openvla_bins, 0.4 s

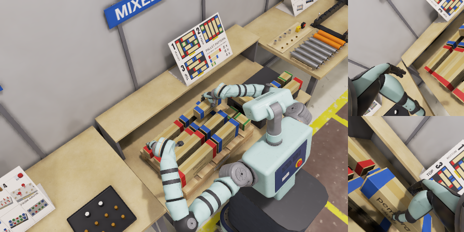R 203 -73 1811, 9 60 80, -69 -54 48, 50, tips 14 9 105, 16 72 106, 3 72 105. L -73 170 1363, 9 60 79, 67 56 -50, 81, tips 13 10 103, 18 -89 104, 3 -90 105. Base. Camera 1674, -9 -60 -80

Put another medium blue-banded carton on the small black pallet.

180 78 156 128 130 128 113 127 128 127 128 128 128 128 128 128 128 128 128 128 128 128 255 128 128 128 128 128 128 128 128 128 128 128 128
